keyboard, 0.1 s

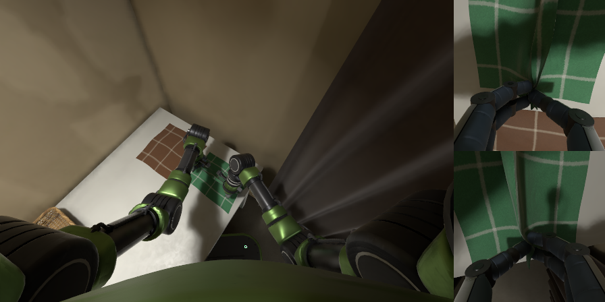R 33 912 278, 9 99 12, 60 -15 78, 0, tips 0 -6 142, 12 6 145, -12 6 144. L -134 912 406, 9 99 12, -60 15 -78, 0, tips 0 7 142, 12 -5 145, -12 -5 145. Base. Head -3 62. Camera 1757, 0 88 47, 100 0 0

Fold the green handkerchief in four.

R> r4 i1 l1 L> r4 i1 l1
